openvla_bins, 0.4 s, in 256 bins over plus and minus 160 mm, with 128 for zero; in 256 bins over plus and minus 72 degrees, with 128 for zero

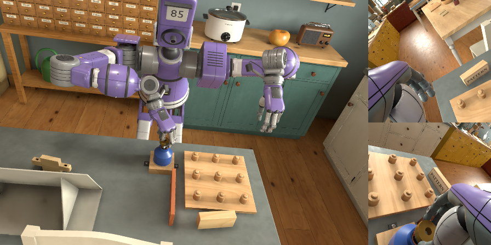R -74 66 1093, -14 77 63, 66 54 -51, 33, tips 15 24 124, 24 71 125, 6 71 125, -10 42 56. L 274 3 993, -14 77 62, -12 -64 76, 46, tips 15 -16 125, 24 -77 126, 7 -77 126, -10 -40 66. Base. Camera 888, 14 -77 -62

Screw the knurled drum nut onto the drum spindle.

127 134 134 128 128 128 48 128 128 128 128 128 128 128 128 128 128 128 128 128 128 128 128 128 128 123 128 128 128 128 128 128 128 128 128 128 128 128 128 128 128
